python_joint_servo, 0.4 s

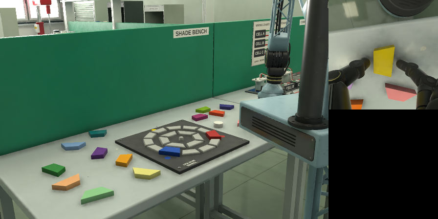R joints 17 34 -3 134 12 13 -130, 489 -144 12, 0 3 -100, -15 99 3, 56, tips 0 -40 175, 30 125 157, 0 39 178, -30 125 157. Torso joints 580. Base. Camera -628 779 496, 89 -35 -29, -37 -93 -3
arm.servo_j([0.296, 0.590, -0.047, 2.333, 0.215, 0.234, -2.270])
arm.gripper.move(0.056)
arm.move_thumb(0.000, -0.040, 0.175)
arm.move_index(0.030, 0.125, 0.157)
arm.move_middle(0.000, 0.039, 0.178)
arm.move_ring(-0.030, 0.125, 0.157)
torso.move(0.580)
base.move(0.000, 0.000, 0.000)

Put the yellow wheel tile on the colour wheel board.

arm.servo_j([0.301, 0.592, -0.042, 2.333, 0.217, 0.232, -2.273])
arm.gripper.move(0.037)
arm.move_thumb(0.000, -0.028, 0.175)
arm.move_index(0.030, 0.126, 0.157)
arm.move_middle(0.000, 0.031, 0.178)
arm.move_ring(-0.030, 0.126, 0.157)
